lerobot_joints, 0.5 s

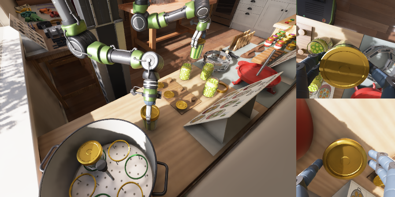R joints -28 2 93 -38 -84 -105, 476 -86 125, -1 0 -100, -69 72 1, 97, tips 0 -58 145, 12 56 146, -12 56 146. L joints 38 -14 125 -34 -88 -127, 293 469 225, 0 1 -100, -12 99 1, 76, tips 0 46 145, 12 -47 147, -12 -47 146. Torso joints 792. Base. Camera 787 -332 641, -54 41 -73, 62 79 -2
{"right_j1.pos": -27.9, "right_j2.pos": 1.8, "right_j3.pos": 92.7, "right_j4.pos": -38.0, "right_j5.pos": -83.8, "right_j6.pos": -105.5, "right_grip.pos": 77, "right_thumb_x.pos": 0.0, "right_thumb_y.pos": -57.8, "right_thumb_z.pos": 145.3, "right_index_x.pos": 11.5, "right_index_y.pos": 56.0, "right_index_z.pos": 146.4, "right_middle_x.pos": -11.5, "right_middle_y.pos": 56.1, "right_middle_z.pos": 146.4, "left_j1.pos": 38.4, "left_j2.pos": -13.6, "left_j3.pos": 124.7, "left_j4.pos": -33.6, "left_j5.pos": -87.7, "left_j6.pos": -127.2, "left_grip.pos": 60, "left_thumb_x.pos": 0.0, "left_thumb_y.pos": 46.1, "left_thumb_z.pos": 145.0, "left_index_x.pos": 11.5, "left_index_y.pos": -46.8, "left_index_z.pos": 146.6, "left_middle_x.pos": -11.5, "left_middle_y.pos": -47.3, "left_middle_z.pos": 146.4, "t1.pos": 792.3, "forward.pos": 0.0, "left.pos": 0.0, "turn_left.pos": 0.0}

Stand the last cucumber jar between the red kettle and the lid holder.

{"right_j1.pos": -20.7, "right_j2.pos": -5.4, "right_j3.pos": 100.4, "right_j4.pos": -9.0, "right_j5.pos": -55.7, "right_j6.pos": -165.7, "right_grip.pos": 77, "right_thumb_x.pos": 0.0, "right_thumb_y.pos": -57.5, "right_thumb_z.pos": 145.6, "right_index_x.pos": 11.5, "right_index_y.pos": 56.3, "right_index_z.pos": 146.3, "right_middle_x.pos": -11.5, "right_middle_y.pos": 56.4, "right_middle_z.pos": 146.4, "left_j1.pos": 20.2, "left_j2.pos": -18.0, "left_j3.pos": 135.7, "left_j4.pos": -32.4, "left_j5.pos": -92.0, "left_j6.pos": -132.4, "left_grip.pos": 49, "left_thumb_x.pos": 0.0, "left_thumb_y.pos": 13.0, "left_thumb_z.pos": 138.3, "left_index_x.pos": 11.5, "left_index_y.pos": -21.0, "left_index_z.pos": 142.8, "left_middle_x.pos": -11.5, "left_middle_y.pos": -18.4, "left_middle_z.pos": 142.4, "t1.pos": 792.5, "forward.pos": 0.1, "left.pos": 0.0, "turn_left.pos": 0.0}
